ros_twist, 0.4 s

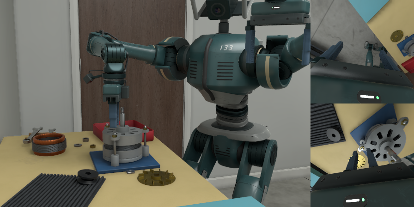R 490 -119 150, 1 0 -100, -81 -58 0, 27. L 455 352 356, 0 0 -100, 0 -100 0, 110. Base. Camera 1206 612 381, -77 -61 -17, -62 78 1

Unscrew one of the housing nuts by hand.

right_twist: {linear: {x: 0.001, y: -0.001, z: -0.073}, angular: {x: 0.00, y: 0.00, z: -0.05}}
right_gripper: {position: 0.020}
left_twist: {linear: {x: 0.000, y: 0.000, z: 0.000}, angular: {x: 0.00, y: 0.00, z: 0.00}}
left_gripper: {position: 0.110}
cmd_vel: {linear: {x: 0.000, y: 0.000}, angular: {z: 0.000}}
